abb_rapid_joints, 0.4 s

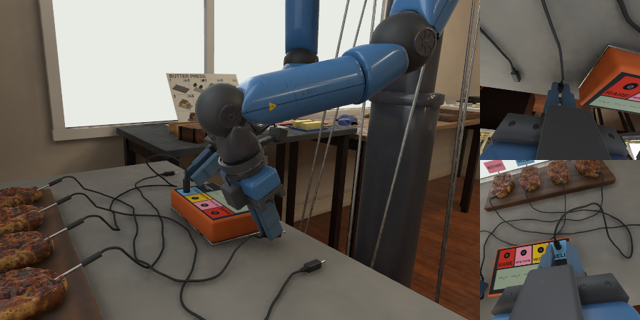R joints -30 -19 98 -43 -43 58, 447 -119 916, 77 -8 -63, -9 -100 1, 26. L joints -17 19 59 6 -103 13, 423 89 874, -43 3 -90, -6 -100 0, 11. Torso joints 845. Base. Camera 797 496 1132, -58 -77 -25, -80 60 2
T_ROB_R: MoveAbsJ [-30.5,-18.7,97.7,-42.8,-42.6,58.2], vmax, fine, tool0;
T_ROB_R: g_MoveTo 25.6;
T_ROB_L: MoveAbsJ [-16.8,19.1,59.0,5.8,-102.7,13.2], vmax, fine, tool0;
T_ROB_L: g_MoveTo 10.6;
Set_torso [845.0];
Set_base [0.0,0.0,0.0];

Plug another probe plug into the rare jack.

T_ROB_R: MoveAbsJ [-13.4,-20.3,109.4,-11.2,-59.9,20.9], vmax, fine, tool0;
T_ROB_L: MoveAbsJ [-21.0,5.7,89.6,1.9,-98.6,17.5], vmax, fine, tool0;
T_ROB_L: g_MoveTo 0.0;
Set_base [0.0,0.1,0.0];
